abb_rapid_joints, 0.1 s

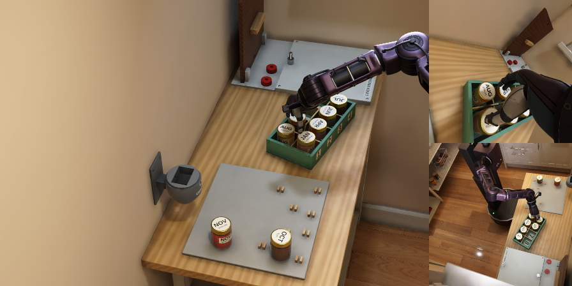R joints 104 47 -121 90 61 -72 100, 581 -302 128, 0 0 -100, 67 -74 0, 63, tips 12 2 105, 20 77 105, 5 77 105, -8 34 55, -18 33 49. Torso joints 692. Base. Camera 37 1151 1417, 37 -66 -66, -89 -45 -4
MoveAbsJ [103.7,46.8,-120.8,90.1,60.5,-71.8,100.4], vmax, fine, tool0;
g_MoveTo 62.9;
Set_thumb [12.4,1.7,104.7];
Set_index [20.1,77.2,105.4];
Set_middle [5.4,77.3,105.3];
Set_ring [-8.2,34.2,54.9];
Set_little [-18.1,33.4,48.8];
Set_torso [692.2];
Set_base [0.0,0.0,0.0];

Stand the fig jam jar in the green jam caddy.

MoveAbsJ [106.4,42.9,-122.5,97.9,61.4,-75.5,108.1], vmax, fine, tool0;
Set_thumb [12.5,1.5,104.7];
Set_index [20.1,77.4,105.3];
Set_middle [5.4,77.0,105.3];
Set_ring [-8.2,34.5,54.6];
Set_little [-18.2,33.6,49.3];
Set_torso [690.4];
Set_base [-0.1,-0.2,0.0];
